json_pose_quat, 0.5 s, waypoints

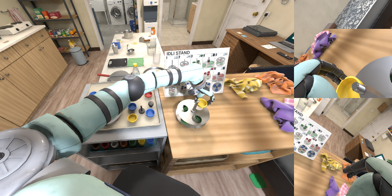R 393 -368 529, 0 0 -100, 100 0 0, 81, tips 13 -10 103, 18 89 104, 3 89 105. L 563 -101 111, 0 0 -100, -22 98 0, 49, tips 12 -9 104, 20 -71 106, 5 -71 105. Base. Head 22 45. Camera 100 28 578, 61 26 -74, 37 -93 -2
{"right": {"position": [0.393, -0.368, 0.529], "rotation": [0.001, -0.707, -0.707, -0.001], "gripper": 0.081, "thumb": [0.013, -0.010, 0.103], "index": [0.018, 0.089, 0.104], "middle": [0.003, 0.089, 0.105]}, "left": {"position": [0.563, -0.101, 0.111], "rotation": [0.001, 0.112, -0.994, 0.000], "gripper": 0.049, "thumb": [0.012, -0.009, 0.104], "index": [0.020, -0.071, 0.106], "middle": [0.005, -0.071, 0.105]}, "base": [0.000, 0.000, 0.000], "head": [0.378, 0.782]}

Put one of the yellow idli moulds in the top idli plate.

{"right": {"position": [0.393, -0.367, 0.529]}, "left": {"position": [0.562, -0.099, 0.111], "gripper": 0.034, "thumb": [0.014, -0.020, 0.103], "index": [0.019, -0.065, 0.105], "middle": [0.005, -0.066, 0.104]}}
